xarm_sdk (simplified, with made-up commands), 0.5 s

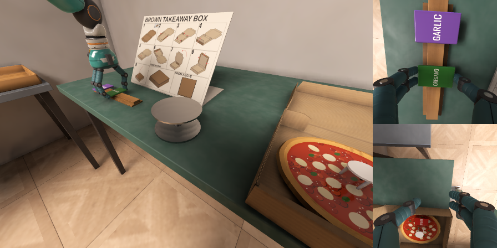R 338 -401 174, 1 0 -100, -100 1 -1, 54, tips 0 -36 145, 12 35 146, -12 35 146. L 456 540 25, 0 0 -100, 100 -3 0, 66, tips 0 44 146, 12 -39 147, -12 -39 147. Base. Head 31 38. Camera 182 45 233, 68 41 -61, 51 -86 0
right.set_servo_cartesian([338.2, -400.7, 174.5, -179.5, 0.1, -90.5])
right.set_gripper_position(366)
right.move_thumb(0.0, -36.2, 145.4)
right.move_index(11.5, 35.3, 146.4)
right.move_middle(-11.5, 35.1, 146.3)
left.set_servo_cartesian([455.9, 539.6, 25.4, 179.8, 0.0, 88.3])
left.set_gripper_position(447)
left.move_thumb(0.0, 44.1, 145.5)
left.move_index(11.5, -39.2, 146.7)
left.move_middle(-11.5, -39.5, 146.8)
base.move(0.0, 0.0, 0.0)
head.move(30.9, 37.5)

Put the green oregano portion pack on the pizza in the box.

right.set_gripper_position(368)
right.move_thumb(0.0, -36.5, 145.5)
right.move_index(11.5, 35.4, 146.3)
right.move_middle(-11.5, 35.1, 146.1)
left.set_servo_cartesian([456.4, 539.1, 61.8, 179.8, 0.0, 88.3])
left.set_gripper_position(349)
left.move_thumb(0.0, 38.0, 145.3)
left.move_index(11.5, -35.2, 146.5)
left.move_middle(-11.5, -35.5, 146.5)
base.move(0.1, 0.2, 0.0)
